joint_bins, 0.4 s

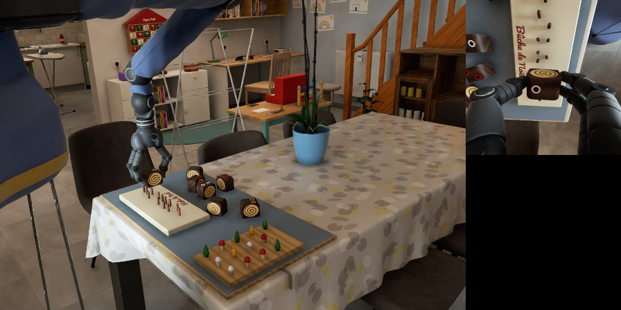R joints 93 10 -125 93 -56 1 22, 726 38 132, 0 0 -100, -87 50 0, 55, tips 0 -39 176, 15 39 178, -15 39 178. Torso joints 887. Camera -399 -737 670, 87 36 -34, 37 -93 -4

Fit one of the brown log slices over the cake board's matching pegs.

123 127 126 120 131 127 123 68 128 128 128 128 128 128 128 128 128 128
